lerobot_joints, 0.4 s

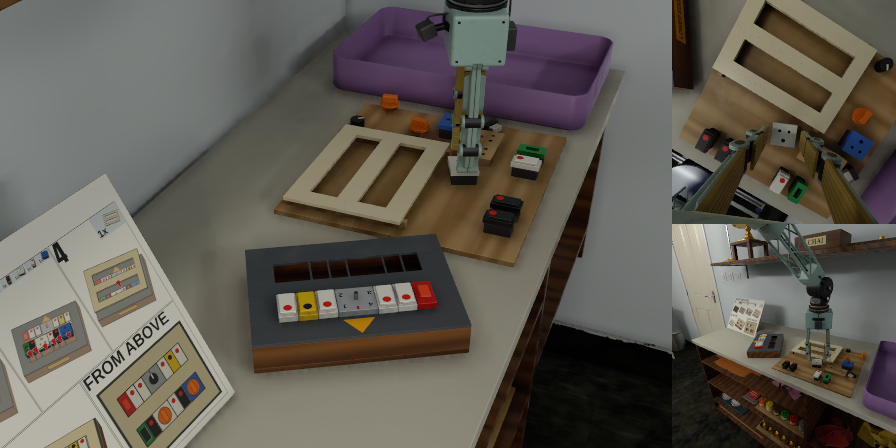R joints 17 59 74 0 47 -41, 942 -279 67, 0 0 -100, 41 -91 0, 62. Torso joints 176. Base. Camera 614 936 758, 35 -75 -56, -91 -41 -1
{"j1.pos": 17.0, "j2.pos": 59.4, "j3.pos": 74.1, "j4.pos": 0.0, "j5.pos": 46.6, "j6.pos": -41.2, "grip.pos": 35, "t1.pos": 175.5, "forward.pos": 0.0, "left.pos": 0.0, "turn_left.pos": 0.0}

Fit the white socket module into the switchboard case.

{"j1.pos": 17.1, "j2.pos": 60.1, "j3.pos": 74.2, "j4.pos": 0.0, "j5.pos": 45.7, "j6.pos": -41.2, "grip.pos": 35, "t1.pos": 175.5, "forward.pos": 0.0, "left.pos": 0.2, "turn_left.pos": 0.0}
